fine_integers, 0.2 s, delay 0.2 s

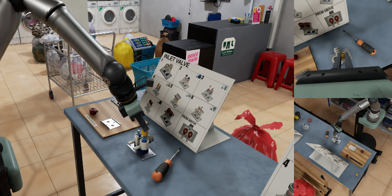R -182 -509 108, -15 -43 -89, -94 34 -1, 11. Base. Camera -825 -73 582, 74 -51 -43, -56 -83 3
-18178,-50911,10821,15720,-22348,3852,1080,0,0,0

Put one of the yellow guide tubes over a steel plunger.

-18179,-50905,9981,15714,-22350,3852,0,-11,-4,0
